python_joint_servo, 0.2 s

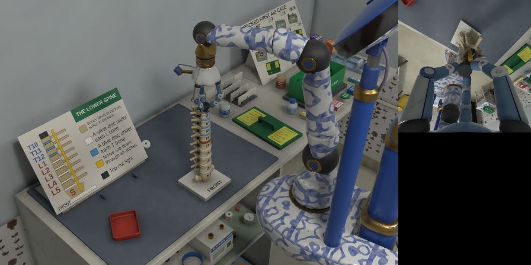R joints 1 6 8 90 -1 85 108, 448 44 1166, -1 0 -100, -18 -98 0, 24, tips 0 -21 147, 20 10 147, -12 13 145. Torso joints 521. Base. Camera -268 1214 2102, 43 -67 -61, -85 -53 -1
arm.servo_j([0.011, 0.098, 0.137, 1.574, -0.014, 1.485, 1.879])
arm.gripper.move(0.024)
arm.move_thumb(0.000, -0.021, 0.147)
arm.move_index(0.020, 0.010, 0.147)
arm.move_middle(-0.012, 0.013, 0.145)
torso.move(0.521)
base.move(0.000, 0.000, 0.000)

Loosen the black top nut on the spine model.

arm.servo_j([0.033, 0.101, 0.159, 1.571, -0.012, 1.481, 1.407])
arm.gripper.move(0.009)
arm.move_thumb(0.000, -0.012, 0.142)
arm.move_index(0.009, -0.001, 0.140)
arm.move_middle(-0.008, 0.008, 0.143)
